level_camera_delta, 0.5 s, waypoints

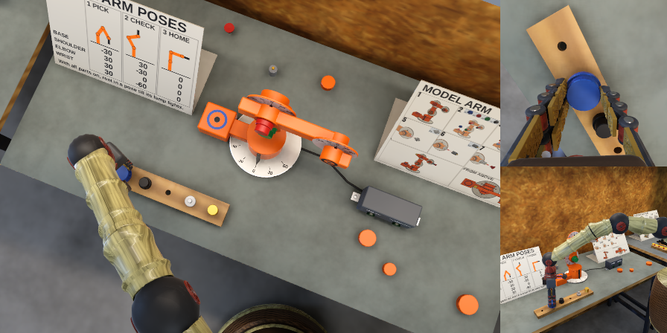R -344 1356 215, -1 100 1, 72 0 69, 42. Base. Camera 1417, 0 99 17, 100 0 0

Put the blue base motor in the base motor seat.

R556462535499512498490 B500500500
